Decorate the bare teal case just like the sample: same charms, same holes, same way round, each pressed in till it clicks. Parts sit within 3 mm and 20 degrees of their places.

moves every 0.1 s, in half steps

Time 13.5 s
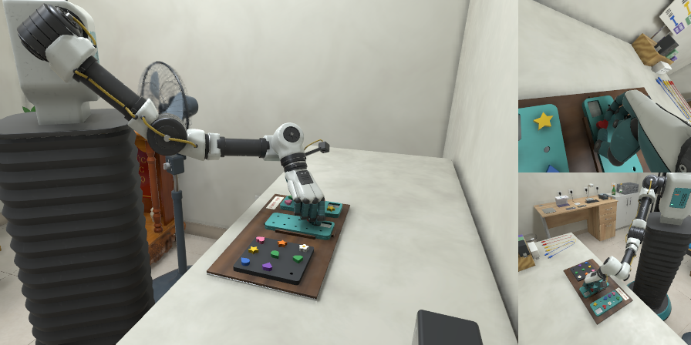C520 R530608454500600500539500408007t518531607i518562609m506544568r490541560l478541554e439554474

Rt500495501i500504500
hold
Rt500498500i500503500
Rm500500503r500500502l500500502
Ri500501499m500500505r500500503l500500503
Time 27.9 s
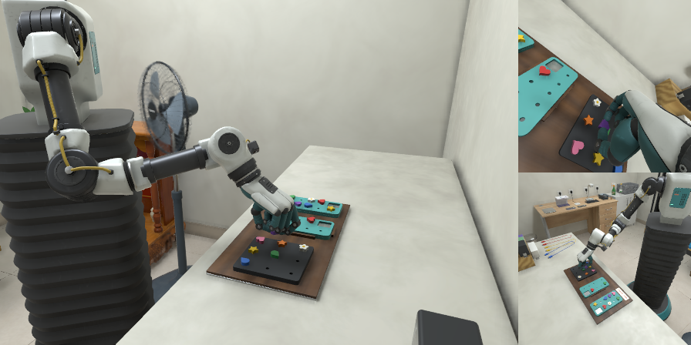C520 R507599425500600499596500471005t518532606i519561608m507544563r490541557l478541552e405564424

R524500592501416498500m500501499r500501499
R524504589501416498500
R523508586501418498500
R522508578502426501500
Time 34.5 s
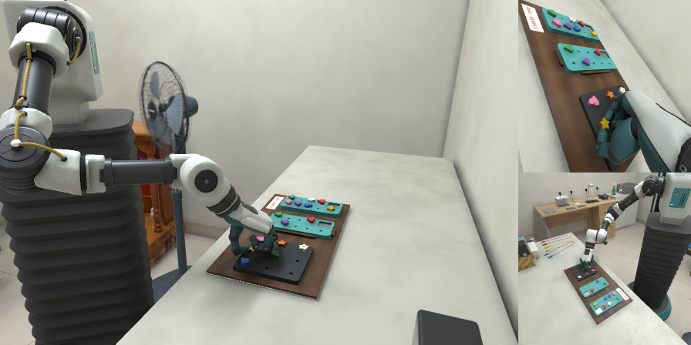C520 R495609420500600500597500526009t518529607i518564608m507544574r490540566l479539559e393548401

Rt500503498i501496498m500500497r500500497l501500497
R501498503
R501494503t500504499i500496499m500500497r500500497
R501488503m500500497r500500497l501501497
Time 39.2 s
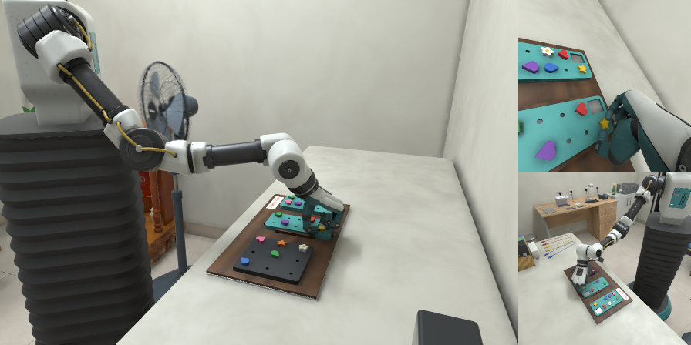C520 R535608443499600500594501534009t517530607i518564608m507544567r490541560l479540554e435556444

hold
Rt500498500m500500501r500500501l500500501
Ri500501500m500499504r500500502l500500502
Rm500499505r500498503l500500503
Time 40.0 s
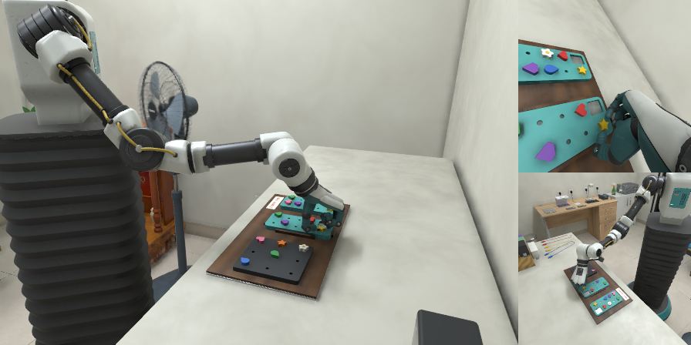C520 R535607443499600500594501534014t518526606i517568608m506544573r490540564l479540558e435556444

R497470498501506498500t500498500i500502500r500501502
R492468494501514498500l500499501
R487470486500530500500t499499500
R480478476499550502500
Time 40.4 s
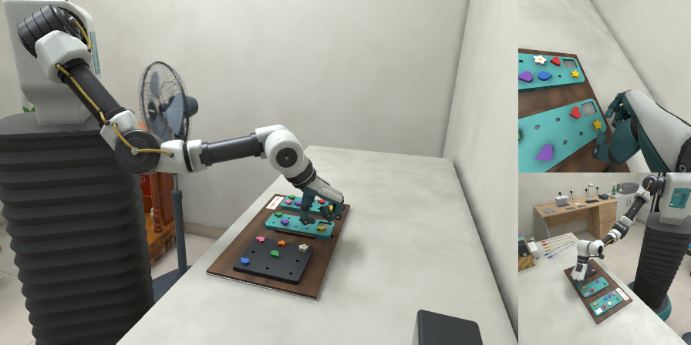C520 R534601441500600500597500525017t517524606i517569608m506544574r490540566l478539559e432557442

R476484471500568500500t500502500i500498500r500500499
R472488466500576500500i500497499m500500498r500500497l501500498
R473490465500580500500t500501500i500499500m500499500r500500499l501500500
R473494465500582500500t500502499i500498499m500500498r500500498l501500499
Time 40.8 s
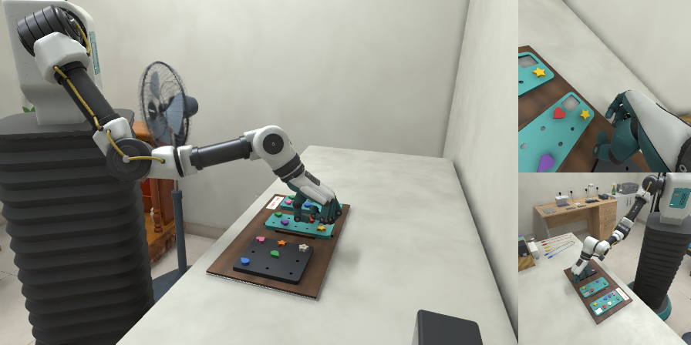C520 R530599434500600500597500475014t517526606i517567607m506544573r490540564l479539558e427562443

R473500465498580499500t500501500i500499500m500500501r500500501l500500501
R473504465497582501500t500501500i500498500m500500499r500500499l500500499
R473508465499580502500t500499501i500501501m500500502r500500502l500500501
R476510469500576500500
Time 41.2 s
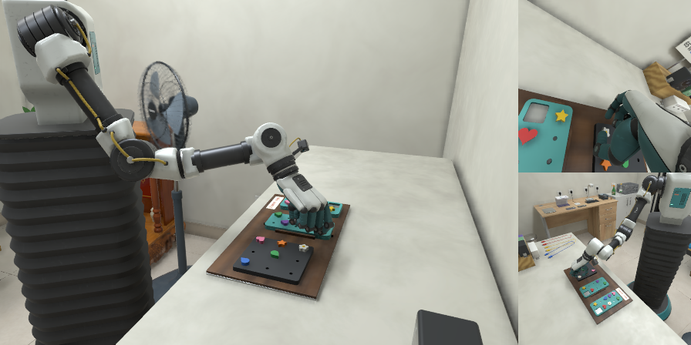C520 R525600427500600500568500427012t517527606i517566607m506543573r490540565l479539558e428562448

R478510472500562500500i500501500
R484508481500542500500
R490506490499524502500
R495506497
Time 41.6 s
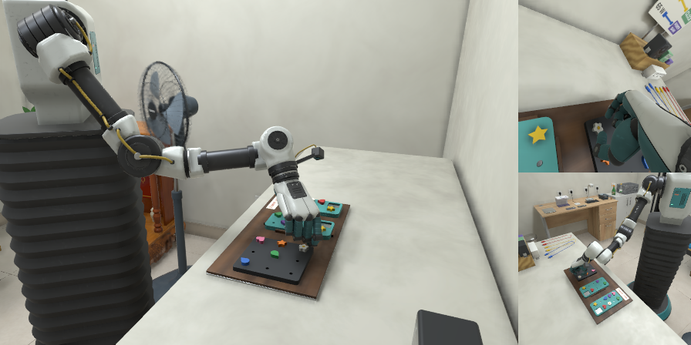C520 R522603422500600500541500409014t517526607i517567608m506543574r490540566l479539559e431561451

R499504502
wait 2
R497496501
hold
R497498501
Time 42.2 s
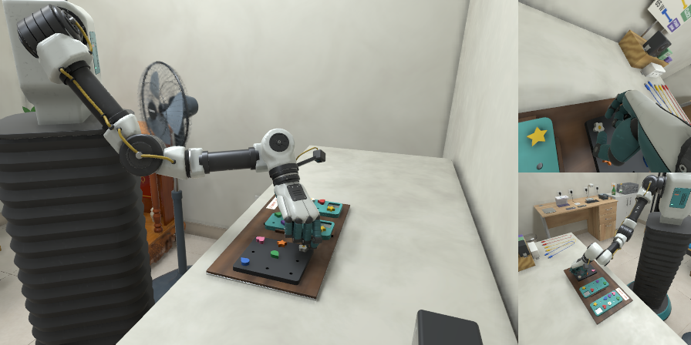C520 R522604422500600500540500408014t517526607i517567608m506543574r490540566l479539559e431560451

R497506501
R494516501501500498500
R494518501
R496516502
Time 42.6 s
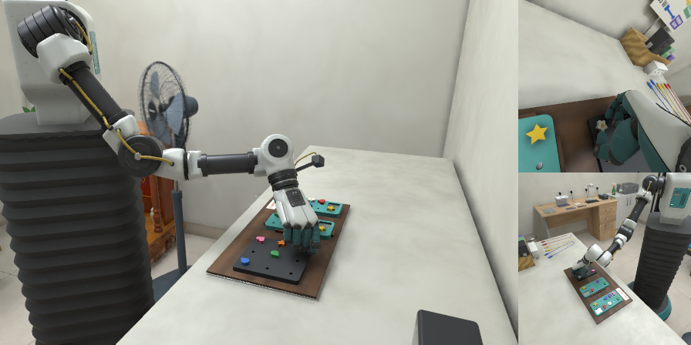C520 R521607422500600500540500408014t517526607i517567608m506543574r490540566l479539559e430561451

R499508502
R499504502
hold
hold
Rt500505500i500496501
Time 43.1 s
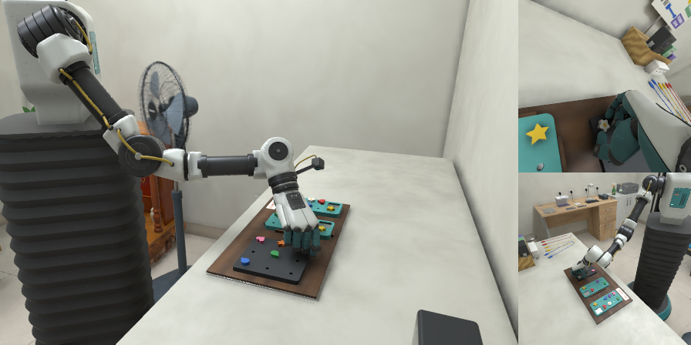C520 R522609422500600500540500408014t517526607i517567607m506543574r490540566l479539559e430561451

hold
Ri500495501
Rt500498500i501495500
Ri501495500
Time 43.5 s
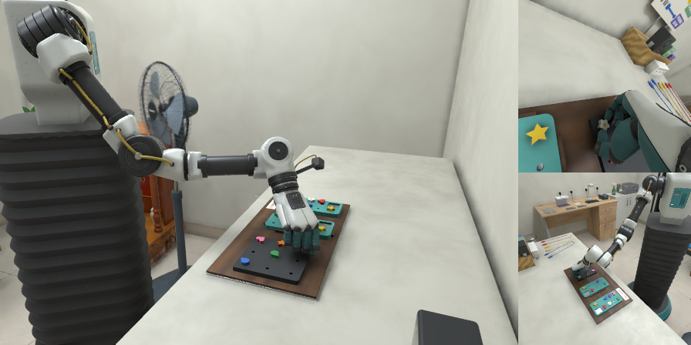C520 R522609422500600500540500408009t517529607i518562608m506543574r490540566l479539559e430561451

Rt500500499i500498499r500500499
Rt501505498i500498499m500500497r500500497l500500498
Ri500499498
Rt501506498i501496499m500500497r500500497l501500497
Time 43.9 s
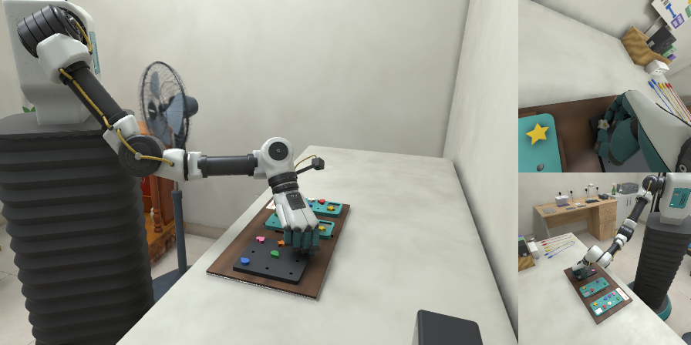C520 R522609422500600500540500408008t518530606i518562607m506543572r490540564l479539558e430561451

R497492501m500500497r500500497
R497486501m500500497l501501497
R499478502t500503499m500500497r500500497
R499472504t500501499i500497499m500500497l500500498
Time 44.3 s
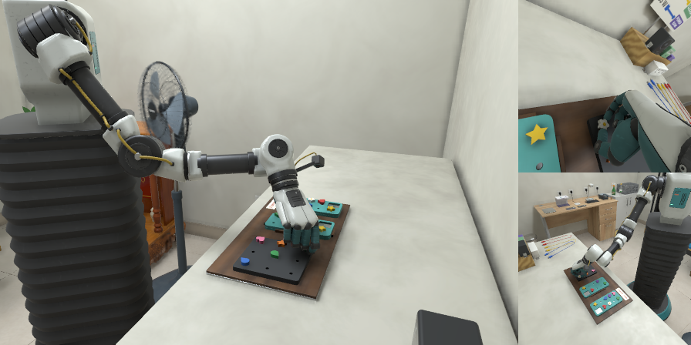C520 R521607422500600500540500408007t518531606i518562608m506543568r491540560l479540555e430561451

R498462513500504500500r499501498l500501498
R498458528500508500500l500501499
R500462556500516500500r499501500l500501500
R502476582500522500500
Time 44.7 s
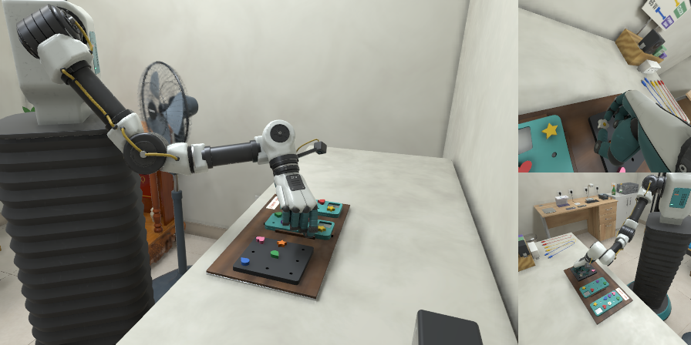C520 R522600430500600501533500405007t518530606i518562608m506544567r490541559l479541554e432560455

R505486598500528500500m500500501r500500501l500499501
R503494604500530500500
R503502602500530500500
R501510593500528500500
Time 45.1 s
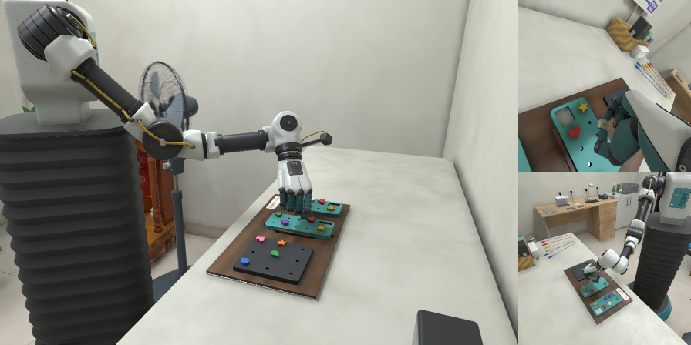C520 R523600450500600500513500401007t518530606i518562608m506543567r490541560l478540554e438556471

R499510568499520502500
R499508543500512500500
R499508519500506500500
R498508506
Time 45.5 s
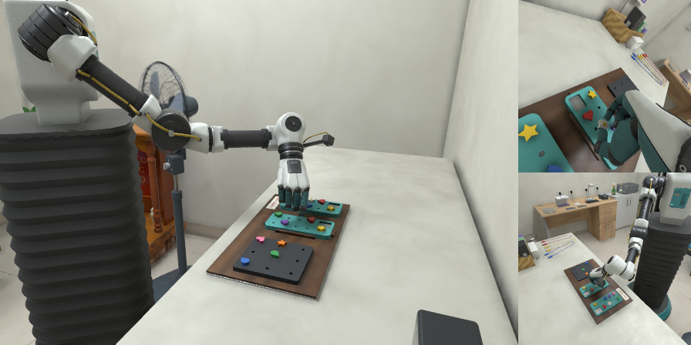C520 R523602457500600500504500400007t518530606i518562608m506543568r490541560l478540554e441551478

R497504501
hold
hold
hold
R496498502500508500500
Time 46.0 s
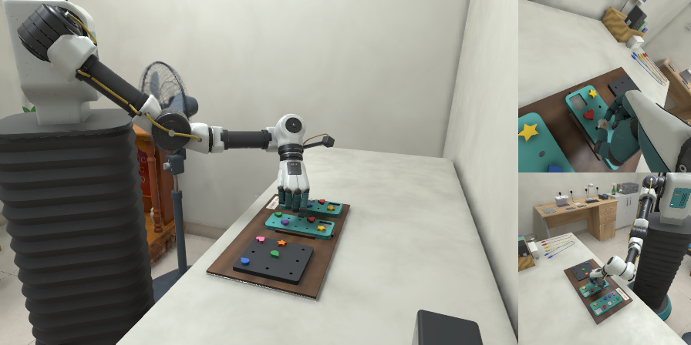C520 R523603458500600500504500400007t518530606i518562608m506543568r490541560l478540554e441551478

R495502504500516500500
R497508505500514500500
R498512503
R497510501
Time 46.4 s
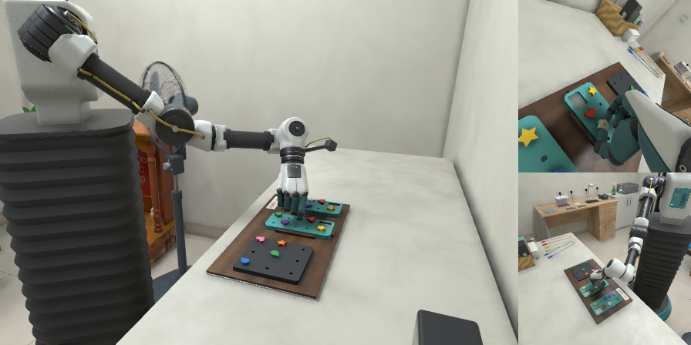C520 R523606458500600500497500400007t518530606i518562608m506543568r490541560l478540554e443548479

R497508501
R497508501
R497506501
hold
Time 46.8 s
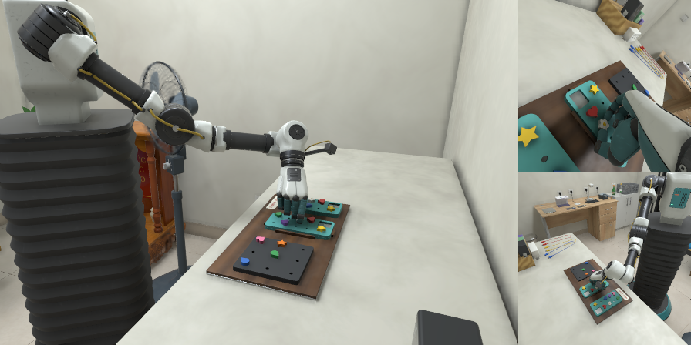C520 R523608458500600500497500400007t518530606i518562608m506543568r490541560l478540554e443548479

hold
hold
Rt500501500
Rt500501500i500499500
Rt500499500i500501500
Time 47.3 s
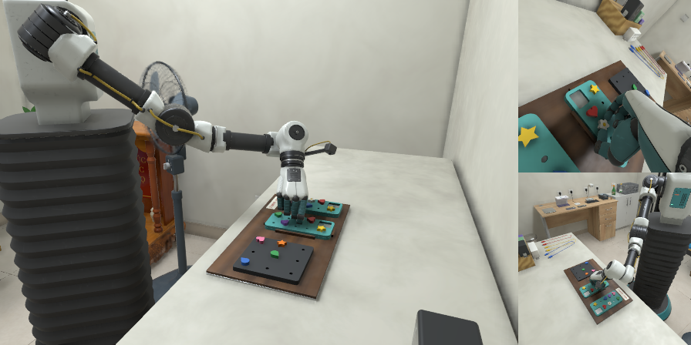C520 R523608458500600500497500400007t518530607i518562609m506543568r490541560l478540554e443548479

Rt500497500i500503500
Rt500495501i500504500
hold
Rt500499499i500503499m500500502r500500502l500500502
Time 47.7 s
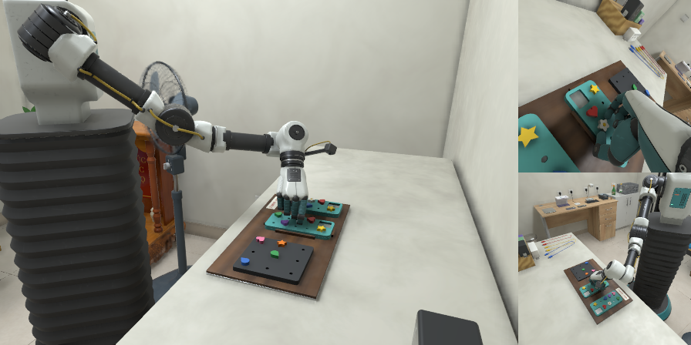C520 R523608458500600500497500400014t518526608i518566609m506544568r490541560l478540554e443548479

Rt500501499m500500504l501499502
R498496503m500500505r500501503l501499504
R498492503m500500504r500500502
R498486503i500499500m500500503r500500502
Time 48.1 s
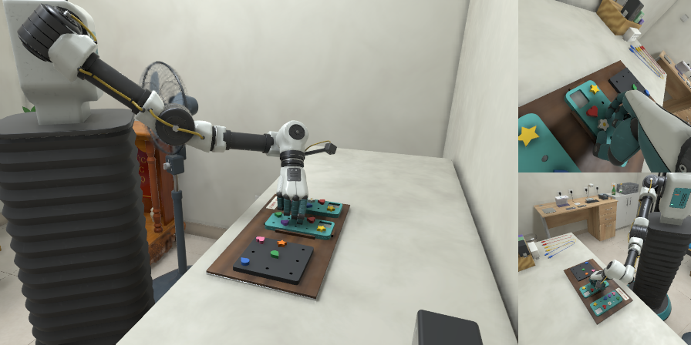C520 R523607458500600500497500400014t518527607i518568608m506543573r490541563l479539558e443548479

R497478501r500500502l500500501
R496474499t499498500i499501500r500500502l500500501
R488468492
R479466481r500499501
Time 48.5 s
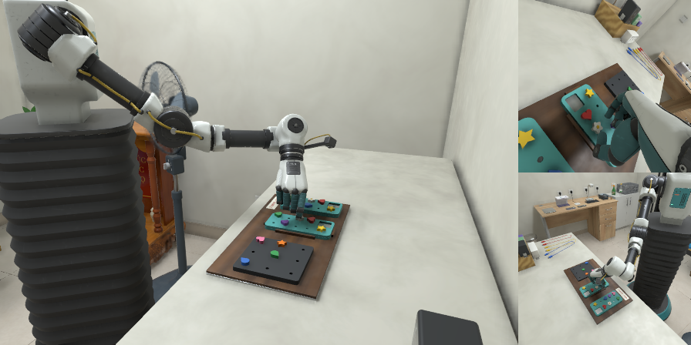C520 R522602457500600500497500400015t517525607i517568608m506543574r490541565l479539559e442550478

R460472460
R443478441500502500500t500501500
R431490428t500503499i500497499m500500499r500500499l500500499
R430496425500502500500t500501500i500499500m500500501r500500501l501500500
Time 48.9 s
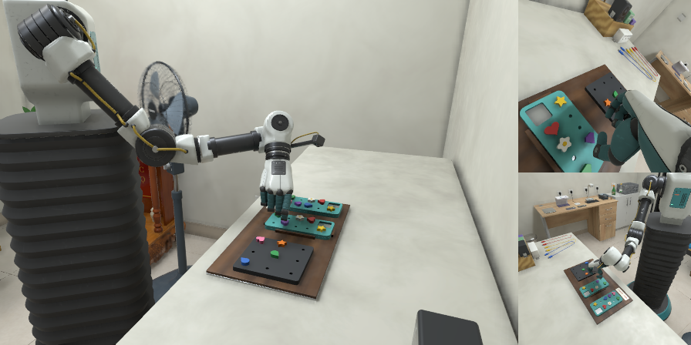C520 R511599445500600500496500400014t517527606i517567607m506543574r490540565l479539559e433560470

R431506428t500502499i500498499m500500499r500500499l500500499
R436512434500502500500t501499500i500500501m500500501r500500501l500500501
R452512453t500501500i500498500m500500499r500500499l500500499
R469510471i500498500m500500497r500500498l500501498
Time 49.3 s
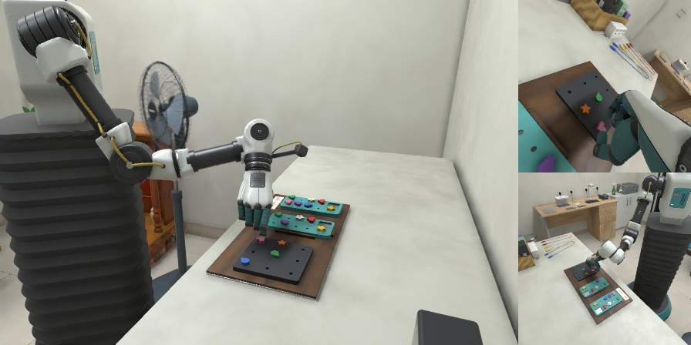C520 R500602432500600500495501400013t517527606i517566608m506543574r490540565l478539559e422567458

R485508487i500499500m500500501r500500501l501500500
R493508495i500501500r500500501
R499504502m500500502l500500502
Rl500500501
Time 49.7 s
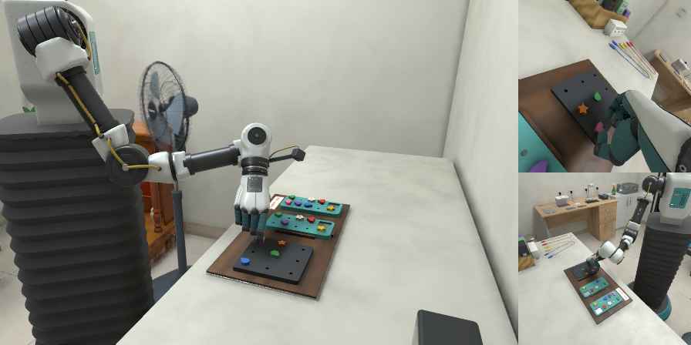C520 R499604431500600500495500400012t517528606i517567608m506543574r490540566l479539559e420568456

hold
hold
R497506501
R498516499
R497520501
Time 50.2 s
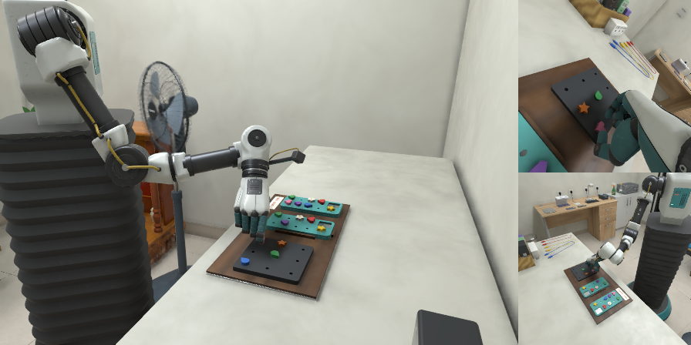C520 R498606431500600500495500400012t517528606i517567608m506543574r490540566l479539560e420568456

R499514502
R499510502
R499504502t501505500i501495500
R499500502
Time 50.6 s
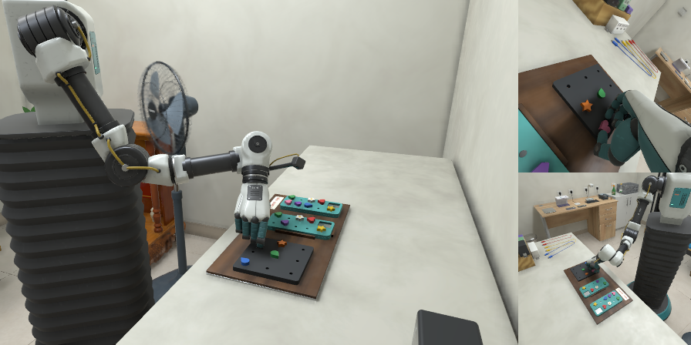C520 R499609431500600500495500400011t517528606i518566608m506543574r490540566l479539560e419568456

hold
Rt500497500i500495500
Rt500499499i500498499
Rt500502498i500497498m500500497r500500497l500500498
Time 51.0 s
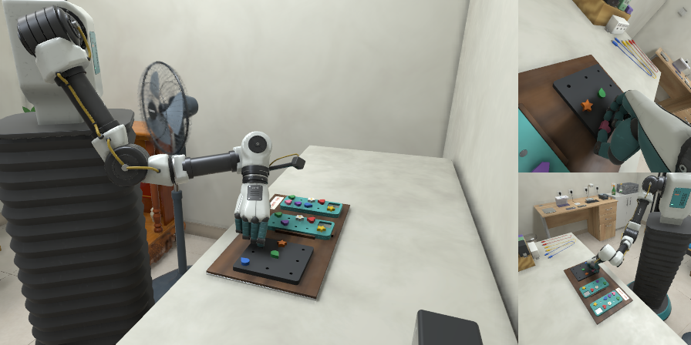C520 R499609431500600500495500400008t517529606i518561608m506543574r490540566l479539560e419568456

Rt500505498l501500497
R499492502t501506499i501497499m500500497r500500497
R499486502i501496499m500500497r500500497l501501497
R497478501m500500497r500500497
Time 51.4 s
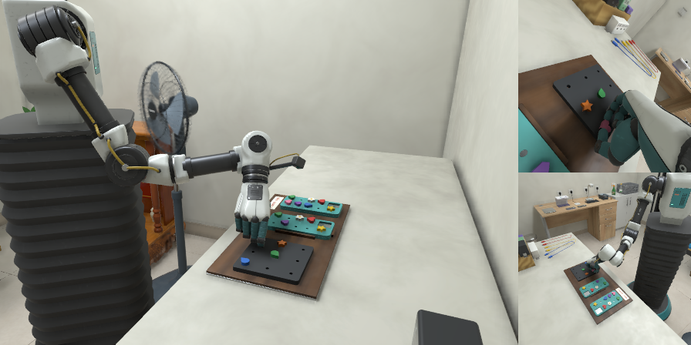C520 R499608431500600500495500400006t518531606i518562608m506543570r490540563l479539557e420568456

R497472501i500495498m500500497l500500498
R499466504497492501500t500504498m500500497r500500497l500500498
R502464511497480501500
R504470519500458500500m500500497r500501497l500501498
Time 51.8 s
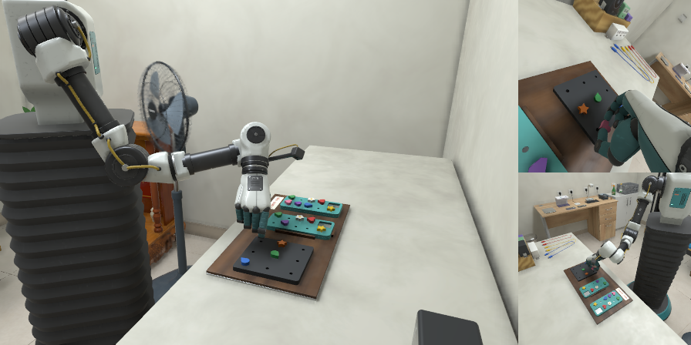C520 R499602432500600499501499400006t518531606i518562608m506543567r490540559l479540554e419568456

R506480526500440500500
R508486530500426500500
R510488531500420500500m500501498r499501499l500501498
R510490531500420500500
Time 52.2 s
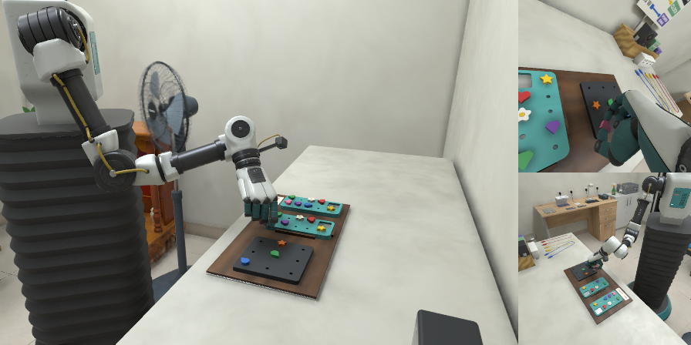C520 R501599437500600500547500412006t518531606i518562608m506544564r490541557l479541552e411572454

R512492532501418498500
R512494532501420498500m500501499r500501499l500501499
R512496532500420500500
R512498532500418500500
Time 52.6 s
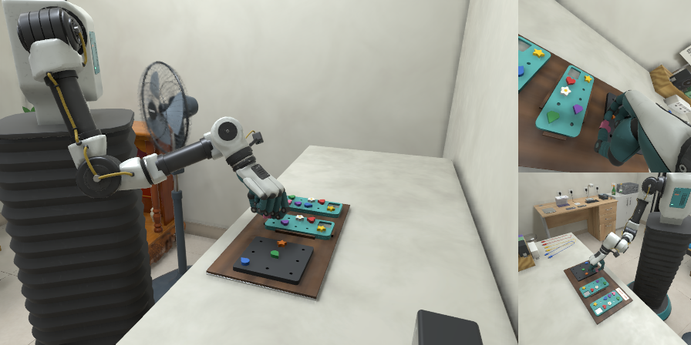C520 R504599443500600500587500450007t518531606i518562608m506545563r490542556l478542551e405573448

R511500534500418500500
R511502534501418498500
R512506532501418498500
R511506530502422501500
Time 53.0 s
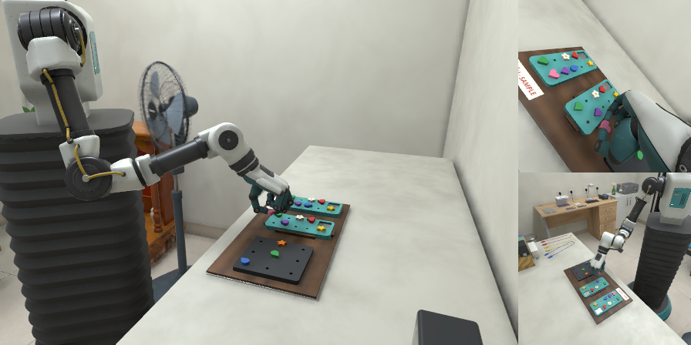C520 R506600450500600499600500506007t518531606i518562608m506545563r490542556l478542550e405570439

R510506528502430501500
R507504522500446500500
R504506515501466498500
R503504507501484498500
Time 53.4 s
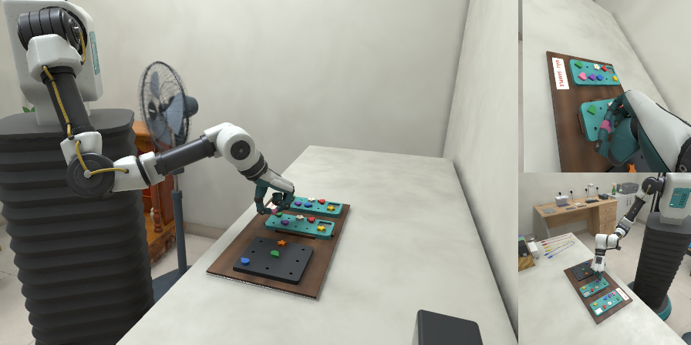C520 R508601454501600500590500544007t518531606i518562608m506545563r490542556l478542550e409568434

R499506502
R499504502
hold
hold
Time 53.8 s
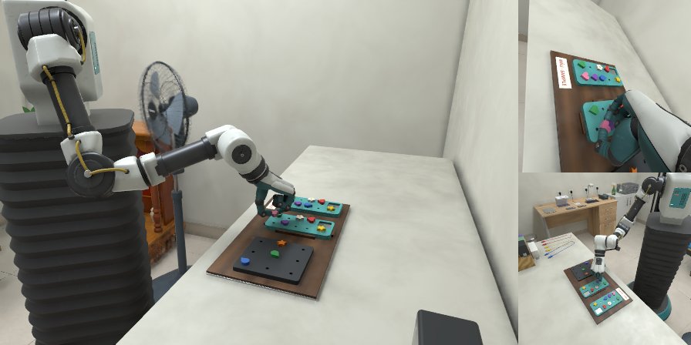C520 R508603454501600500589499545007t518531606i518562608m506545563r490542556l478542550e409568434

hold
hold
hold
R499498502
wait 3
R499500502500494500500t499503499i501495498r500501500l500500501
R498504503500490500500m500500501
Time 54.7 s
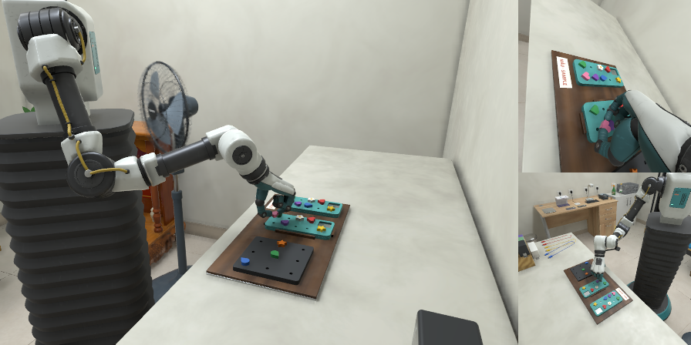C520 R508603454501600500588499548007t517531606i518562608m506545563r490543556l478542551e409567434

R498508503500492500500t499502499i501496498m500499502r500500501l501499502
R499512502r500499502
R499512502m500499502l501499502
R499510502i500496499m500500502r500499502
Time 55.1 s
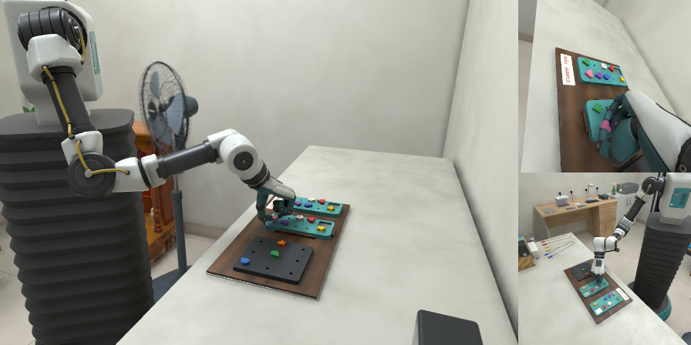C520 R508606454501600500587499550006t517531606i518562608m506544565r490542558l479541553e409567434

R498508503m500500502
R499508502t500501499m500500502l500500501
R499504502r500500501
Ri501497498
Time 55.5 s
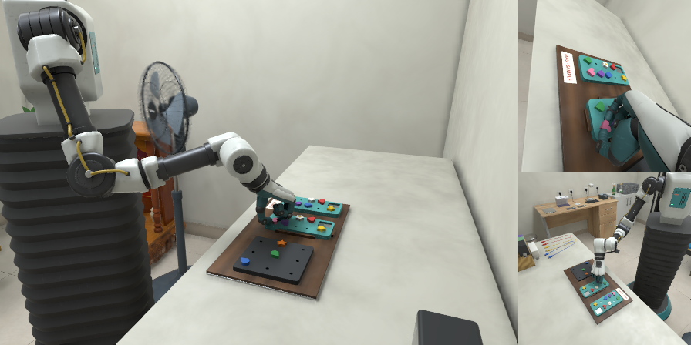C520 R508608455501600500587499550006t517531606i518562608m506544567r490542560l478541554e409568435

hold
Rm500500501
Rl501499501
Rt500501500i500498500
Rt500500501i499500500m500500499l500501500
